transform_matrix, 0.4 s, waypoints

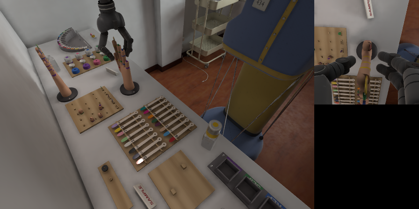R 667 -335 971, 2 4 -100, -100 -8 -2, 46, tips 0 -35 176, 15 34 178, -15 33 178. Base. Camera 853 332 1365, -32 -58 -75, -85 53 -5
matrix: 0.085 -0.996 0.018 0.667 -0.996 -0.084 0.040 -0.335 -0.038 -0.021 -0.999 0.971; gripper: 0.046; thumb: 0.000 -0.035 0.176; index: 0.015 0.034 0.178; middle: -0.015 0.033 0.178
base: 0.000 0.000 0.000

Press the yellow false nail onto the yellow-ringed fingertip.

matrix: 0.085 -0.996 0.016 0.666 -0.995 -0.084 0.059 -0.333 -0.058 -0.020 -0.998 0.966
